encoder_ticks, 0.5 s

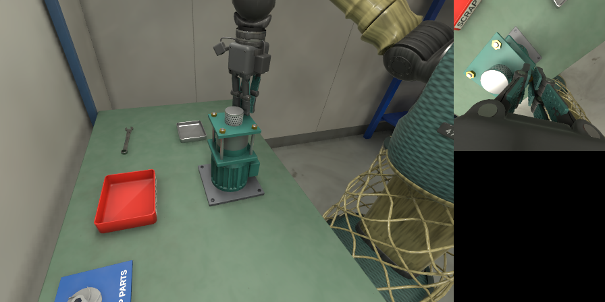R joints 145 54 38 122 -66 -73 -62, 598 -290 986, 0 0 -100, -92 -39 1, 8. Torso joints 549. Camera 869 151 1234, -37 -70 -61, -90 43 5
3696,2659,2483,3441,1294,1218,1346,8,549

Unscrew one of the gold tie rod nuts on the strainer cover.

3638,2697,2563,3440,1266,1166,669,0,548
